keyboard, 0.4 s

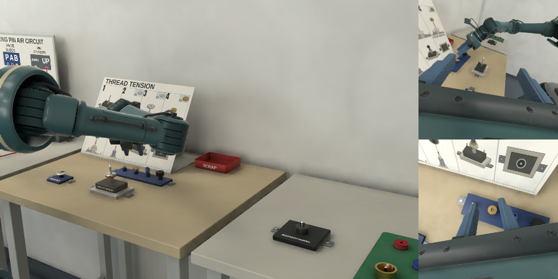R -246 487 1501, 5 77 63, 100 -1 -6, 36. L -602 332 1508, 93 7 -37, -36 -6 -93, 110. Base. Camera 574, 0 29 96, 100 1 0

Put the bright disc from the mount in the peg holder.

R> a28 r32 s69 z7
